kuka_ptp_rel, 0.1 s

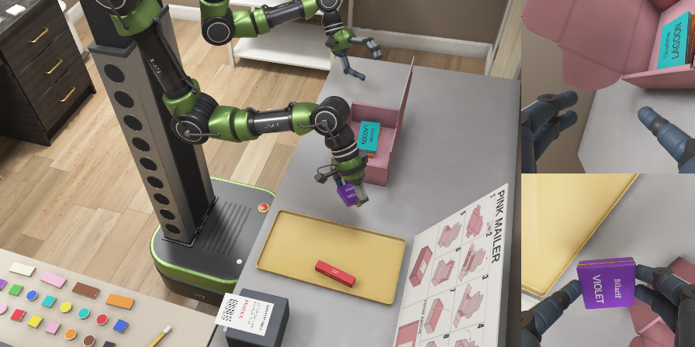R joints -4 8 100 -22 -78 -130, 569 -209 113, 4 15 -99, -71 70 8, 52, tips 0 -35 145, 12 34 147, -12 34 147. L joints 27 -12 113 36 -92 -38, 508 245 157, 84 -45 -31, -43 -19 -88, 63, tips 0 41 145, 12 -40 146, -12 -40 146. Torso joints 694. Base. Camera 715 -1003 1096, -29 60 -75, 93 35 -9

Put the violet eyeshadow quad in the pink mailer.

R: PTP_REL {A1 -2.02, A2 -0.69, A3 1.11, A4 0.74, A5 0.63, A6 -1.94}
R: GRIP(36.9)
L: GRIP(63.1)
